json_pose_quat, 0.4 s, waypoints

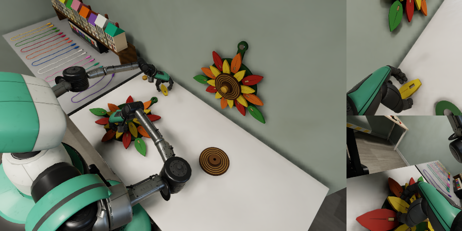R 349 126 39, 0 2 -100, -47 88 2, 31, tips 14 20 124, 24 66 125, 6 67 125, -10 43 56, -22 41 51. L 720 197 15, 1 -1 -100, -89 46 -1, 46, tips 15 -16 124, 24 -77 126, 7 -77 125, -10 -40 66, -21 -39 60. Base. Camera 163 -450 855, 43 44 -79, 71 -70 0
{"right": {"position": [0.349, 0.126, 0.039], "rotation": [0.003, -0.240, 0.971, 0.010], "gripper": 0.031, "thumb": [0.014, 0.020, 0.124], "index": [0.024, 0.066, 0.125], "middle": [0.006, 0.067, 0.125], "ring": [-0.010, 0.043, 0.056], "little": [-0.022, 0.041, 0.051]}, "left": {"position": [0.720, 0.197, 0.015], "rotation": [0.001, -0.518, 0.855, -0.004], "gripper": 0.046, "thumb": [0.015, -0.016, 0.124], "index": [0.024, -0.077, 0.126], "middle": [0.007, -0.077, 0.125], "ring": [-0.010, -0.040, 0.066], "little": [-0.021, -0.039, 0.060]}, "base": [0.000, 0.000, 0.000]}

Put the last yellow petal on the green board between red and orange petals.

{"right": {"position": [0.349, 0.126, 0.038], "rotation": [0.003, -0.241, 0.970, 0.009], "gripper": 0.036, "thumb": [0.014, 0.018, 0.124], "index": [0.024, 0.069, 0.126], "middle": [0.006, 0.070, 0.126], "ring": [-0.010, 0.044, 0.055], "little": [-0.021, 0.041, 0.051]}, "left": {"position": [0.720, 0.197, 0.009], "rotation": [0.002, -0.517, 0.856, -0.003], "gripper": 0.018, "thumb": [0.015, -0.026, 0.124], "index": [0.024, -0.065, 0.126], "middle": [0.007, -0.066, 0.125], "ring": [-0.010, -0.040, 0.065]}}
